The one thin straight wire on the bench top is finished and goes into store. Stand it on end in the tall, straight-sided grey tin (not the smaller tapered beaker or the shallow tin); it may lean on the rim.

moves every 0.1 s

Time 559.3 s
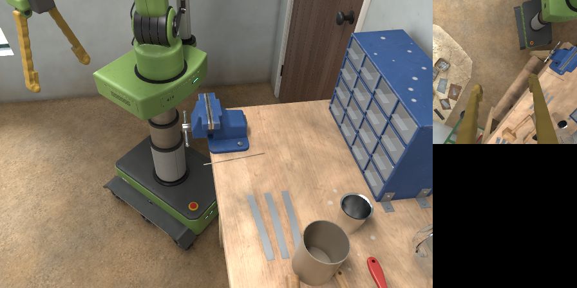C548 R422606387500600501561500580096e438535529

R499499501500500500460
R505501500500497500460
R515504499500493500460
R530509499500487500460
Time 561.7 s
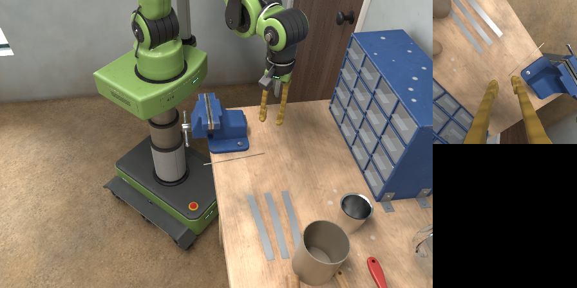C548 R534671423499600499404499527028e452536519

R529542528501476499500
R526545526501476499500
R523549523501476499500
R518550519501478499500
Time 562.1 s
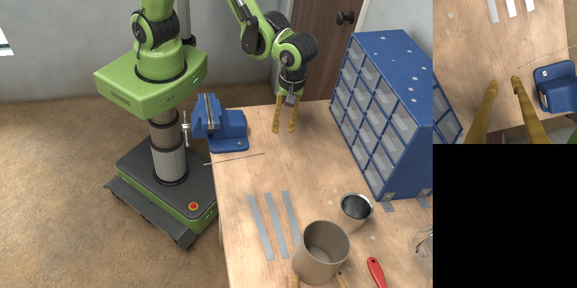C548 R545693434499600499401499490028e464540510

R513550515501481499500
R507540510501488499500
R503527505
R500513502
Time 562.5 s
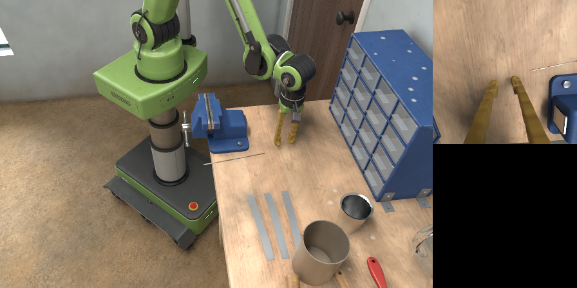C548 R548709438500600500403500476028e476545502

R499504501
R499499500500499500500
hold
hold
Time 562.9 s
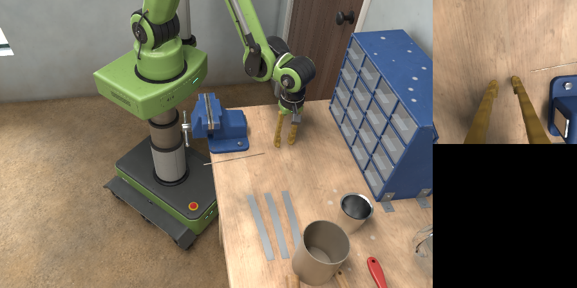C548 R548709438500600500403500475028e477546501

R498499500
R497500499
R496500498
R496500497
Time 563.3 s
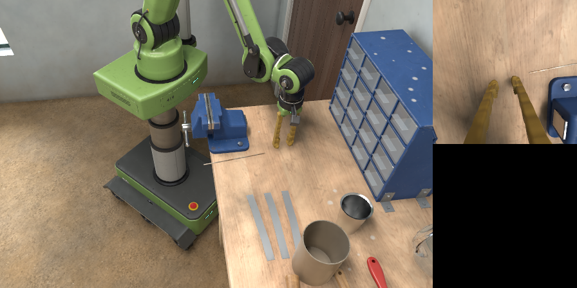C548 R547710437500600500403500475028e477546500

R496501497
R496501498
R496501498
R496501498
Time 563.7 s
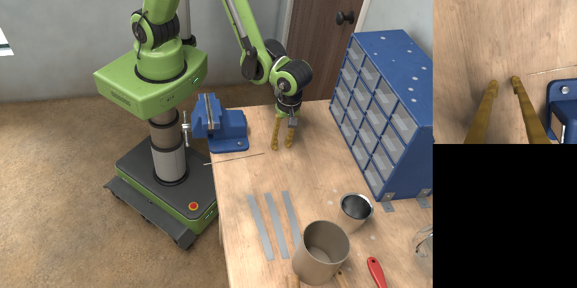C548 R546711436500600500403500475028e477546499

R497502498
R497502499
R498502500
R499503500
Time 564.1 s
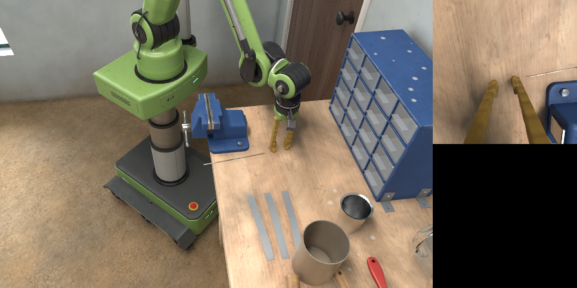C548 R545712435500600500403500475028e478547498

R499503500
R499502500
R499502501
R500503501
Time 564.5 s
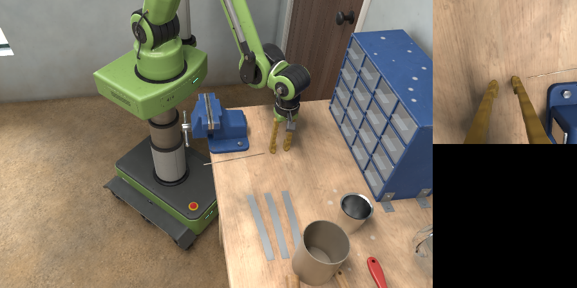C548 R545713435500600500403500475028e479547497

R499499501
hold
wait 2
R500499500
hold
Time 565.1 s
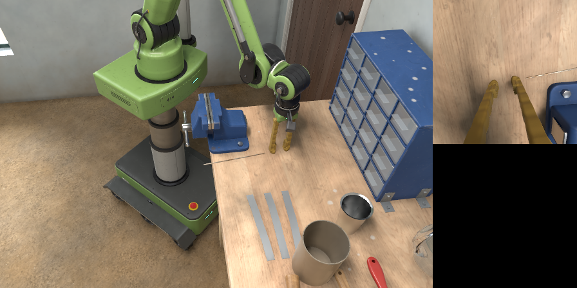C548 R545713435500600500403500475028e479547497

R499499500
R494500499
R489501498
R488501498
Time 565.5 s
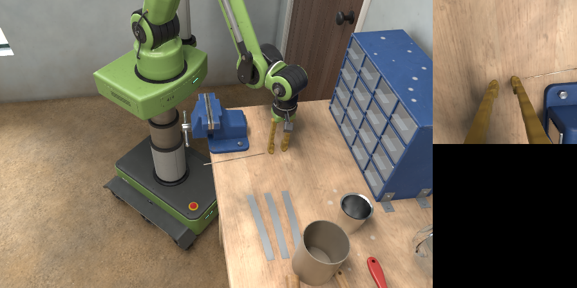C548 R543713434500600500403500475026e478547497

R490501498
R490501498
R488501497
R488501498
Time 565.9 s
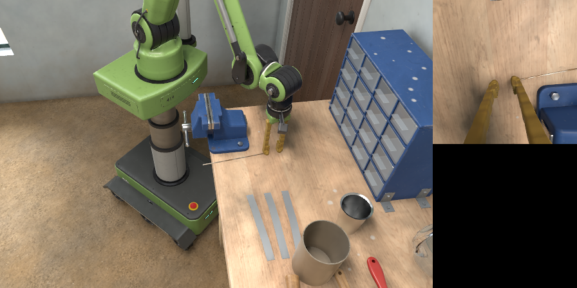C548 R539713433500600500403500475026e476547497

R491500498
R495497499500503500500
R498493500502507500500
R491489497505513501500
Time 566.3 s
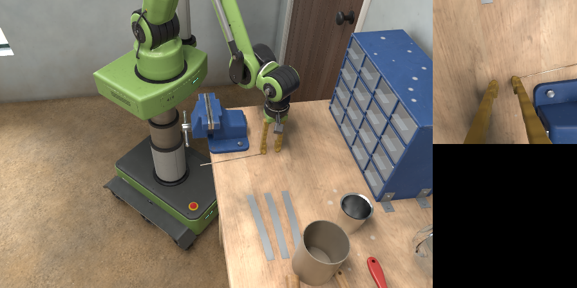C548 R537712433500600502402501480028e474546497

R480488492507520501500
R473489489508524500500
R469491487508526499500
R468493486509527498500
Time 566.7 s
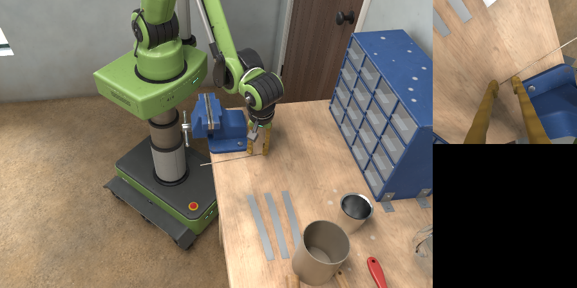C548 R525708427504599515402501520028e468545495

R467494486509528498500
R467496488508527497500
R466497491508527496500
R464500494507527496500
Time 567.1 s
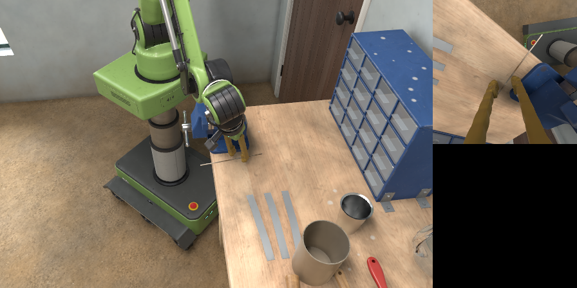C548 R510706422518595523420501560028e460545490

R465503497507527495500
R465504498506527494500
R463506498505527493500
R466506499505525493500
